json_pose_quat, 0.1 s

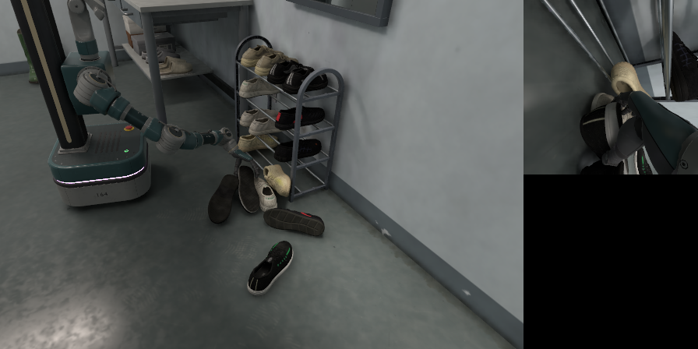R 654 -172 67, -8 -51 -86, 100 -8 -4, 87, tips -1 -3 122, 22 101 123, 4 99 123, -14 96 122, -32 99 105. Base. Camera 362 -1561 1057, 21 80 -57, 97 -25 2
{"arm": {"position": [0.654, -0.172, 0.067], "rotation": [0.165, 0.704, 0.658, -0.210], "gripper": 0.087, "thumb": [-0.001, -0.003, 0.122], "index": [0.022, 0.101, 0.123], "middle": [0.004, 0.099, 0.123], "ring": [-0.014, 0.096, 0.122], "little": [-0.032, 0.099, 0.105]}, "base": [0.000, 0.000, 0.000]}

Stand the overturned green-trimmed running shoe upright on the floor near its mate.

{"arm": {"position": [0.653, -0.173, 0.065], "rotation": [0.163, 0.704, 0.658, -0.212], "gripper": 0.051, "thumb": [0.002, 0.019, 0.124], "index": [0.023, 0.082, 0.125], "middle": [0.004, 0.086, 0.125], "ring": [-0.013, 0.078, 0.122], "little": [-0.029, 0.084, 0.110]}}
